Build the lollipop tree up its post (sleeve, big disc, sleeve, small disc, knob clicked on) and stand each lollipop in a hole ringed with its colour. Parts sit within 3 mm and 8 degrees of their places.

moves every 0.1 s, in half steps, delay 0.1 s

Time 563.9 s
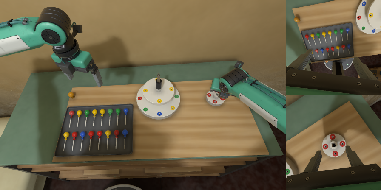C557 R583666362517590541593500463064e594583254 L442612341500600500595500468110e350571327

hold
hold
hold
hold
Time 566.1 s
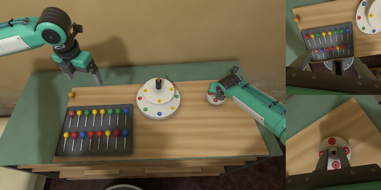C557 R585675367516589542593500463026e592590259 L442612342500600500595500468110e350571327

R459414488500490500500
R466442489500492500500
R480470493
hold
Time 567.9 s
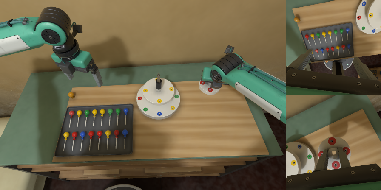C557 R565644362511589544597500477026e593575253 L442612341500600500595500468110e350571327

R403436490500486500500e476466518
R399442492500486500500e471470525
R396448494498486501500e465472531
R392454496498486501500e460474536
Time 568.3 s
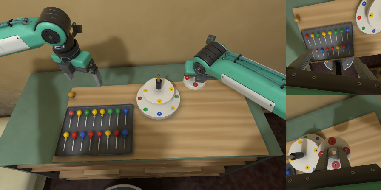C557 R545631360506589544599499488026e588567256 L442612341500600500595500468110e350571327

R392458498500486500500e458478539
R390464499500486500500e453478542
R395472505500486500500e449482544
R407480513500488500500e447488545
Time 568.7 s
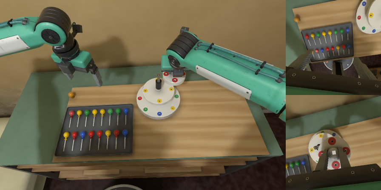C557 R525624361502590544600499496026e580561263 L442612341500600500595500468110e350571327

R432496526500492500500e454502544
R458508532501496502500e464512538
R483510523501498502500
R497504506
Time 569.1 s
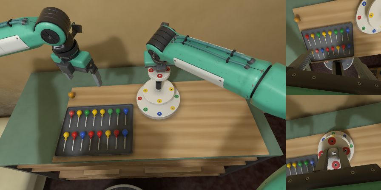C557 R509624367499590544600500503026e570560272 L442612342500600500595500468110e350571327

hold
hold
hold
hold
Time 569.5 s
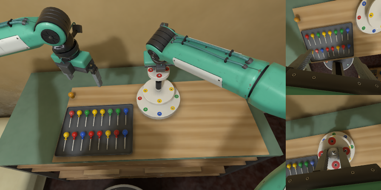C557 R509624367499590544600500503026e569561273 L442612341500600500595500468110e350571327

R502498499
R503498498
hold
hold
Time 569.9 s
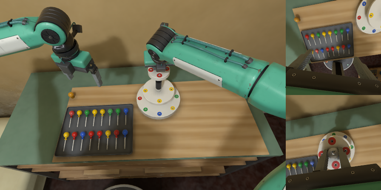C557 R510624367499590544600500503026e569561273 L442612342500600500595500468110e350571327

hold
R501500497
R501504497
R501508497
R501510497
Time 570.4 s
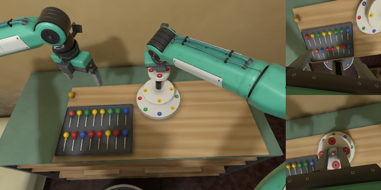C557 R510625367499590544600500503026e570561273 L442612342500600500595500468110e350571327

R501510497
R501510497503500501500
R501510497
R500510496
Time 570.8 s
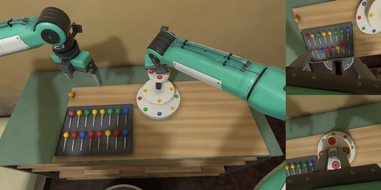C557 R510627367499589545600500503026e570562273 L442612342500600500595500468110e350571327

R500510496
R501508497
R501508497
hold
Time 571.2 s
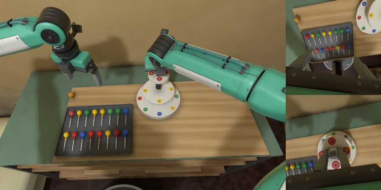C557 R510630367499589545600500503026e571564273 L442612341500600500595500468110e350571327

hold
hold
R503516496
R503534496
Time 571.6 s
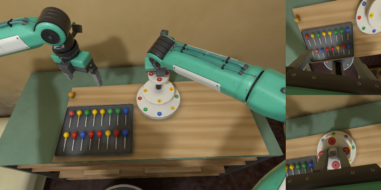C557 R509631367499589545600500503026e571564273 L442612342500600500595500468110e350571327

R503540496e494514510
R503530496e493508508
R503516496e495508507
R503508496499502498517e497510506
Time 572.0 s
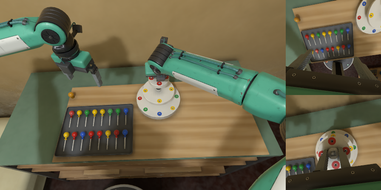C557 R509638367499589545600500503026e570566275 L442612342500600500595500468110e350571327

hold
R501498497500500500500
hold
R500494496
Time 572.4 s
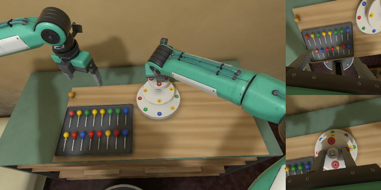C557 R510639367499589545600500502043e570567275 L442612341500600500595500468110e350571327

R501478481
R504458461500500500509 L497502499
R515452437 L483514507
R529458416500500500509e546470443 L464532518500500500490
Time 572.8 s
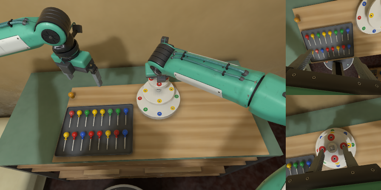C557 R510633362499589545600500502053e572565272 L441612342500600500595500468110e350571327

R541476404 L446550530
R546492401500500500504 L435562539500500500485
R550504401 L429568542
R553506402499500498508e558506420 L429566542500500500493
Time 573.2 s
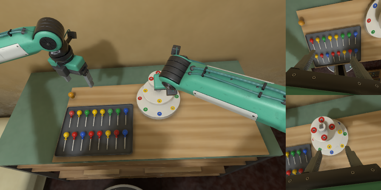C557 R518629343499589546600500502062e583560258 L430623349500600500595499468094e342578324

R552508400e555508417 L429566542
R550508404e550514417 L429566542501498502494
R542506419e542516427 L429566542
R533504440 L429566542503500501494
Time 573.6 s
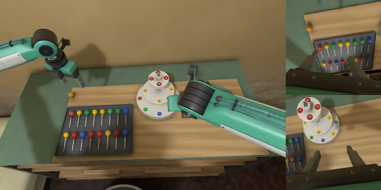C557 R528631323500589546600499503070e595562240 L415637359500600500595500469081e332586319

R517502465 L429566542502500499500e469524476
L429566542500500500490e476522481
L431566541e483520486
L436568538
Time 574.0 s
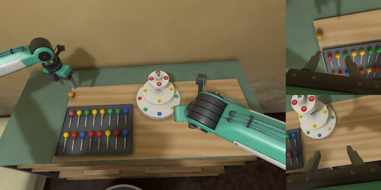C557 R531631317500589545600499503070e599564232 L401652368500600500595500469065e325591314

L447566532
L456564524
L471560514
L486552508
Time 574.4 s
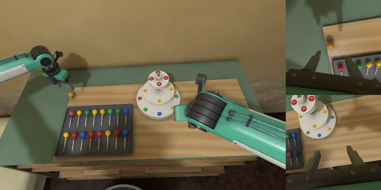C557 R531631318500589545600499502070e599564232 L390666375500600500595500469065e322596312

L497530502
hold
hold
hold
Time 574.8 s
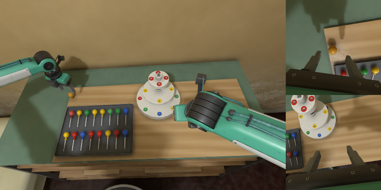C557 R531631318500589545600499502070e599564232 L389672375500600500595500469065e322599312

hold
hold
L503496496
hold
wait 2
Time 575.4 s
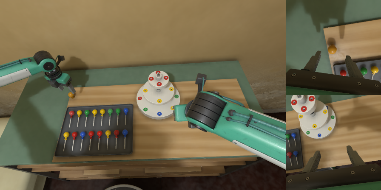C557 R531631318500589545600499502070e599564232 L389671375500600500595500469065e322599312

L497522499500498500488
L494546501502498499475
L494558501
L498548501e509512509
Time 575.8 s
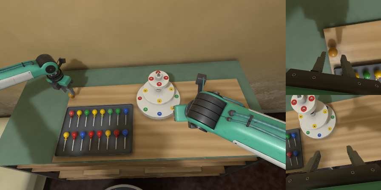C557 R531631318500589545600499502070e599564232 L389678376501600501595500470040e322600312

L500530500e509506509
R501498497 L499512498e506500506
hold
L501498497
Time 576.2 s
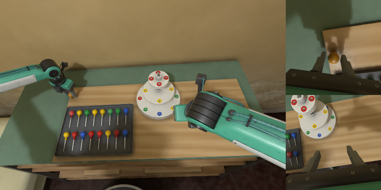C557 R531632318500589545600499502070e599564232 L388684376501600501595500470040e323602313

hold
L501498497500500500460
hold
hold
